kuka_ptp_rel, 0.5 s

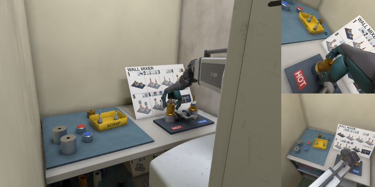R joints 25 84 75 33 -65 -66, 637 -165 101, 0 -1 -100, 85 53 0, 49, tips 15 15 122, 24 80 123, 7 79 123, -9 32 79, -18 32 70. Torso joints 699. Base. Camera -147 353 433, 88 -39 -28, -40 -92 2

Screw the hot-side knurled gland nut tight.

PTP_REL {A1 0.59, A2 0.54, A3 57.1, A4 2.31, A5 -18.52, A6 -24.97}
GRIP(36.5)
SET_thumb({thumb_x 0.1, thumb_y 1.7, thumb_z 0.0})
SET_index({index_x 0.0, index_y -7.3, index_z 0.0})
SET_middle({middle_x -0.5, middle_y -4.5, middle_z 0.0})
